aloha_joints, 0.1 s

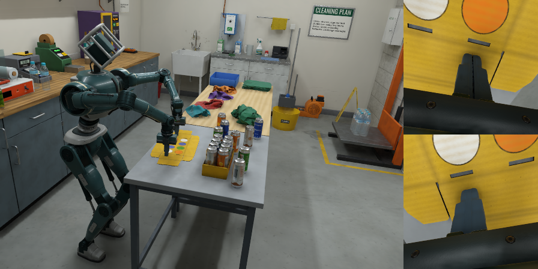R joints 101 7 -127 82 -71 57 -35, 474 -21 835, 0 1 -100, 98 19 0, 0. L joints 98 57 -121 109 -94 66 -28, 419 280 835, 1 1 -100, -98 -19 -1, 0. Torso joints 374. Base. Camera 1101 -1555 1659, -25 89 -39, 95 29 7
[1.715, 0.994, -2.109, 1.898, -1.642, 1.154, -0.485, 0.00, 1.764, 0.120, -2.208, 1.434, -1.241, 1.003, -0.613, 0.00, 0.374, 0.000, 0.000, 0.000]

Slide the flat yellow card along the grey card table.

[1.681, 0.920, -2.102, 1.918, -1.649, 1.127, -0.323, 0.05, 1.726, 0.180, -2.209, 1.394, -1.266, 1.022, -0.755, 0.00, 0.373, 0.000, 0.000, 0.000]
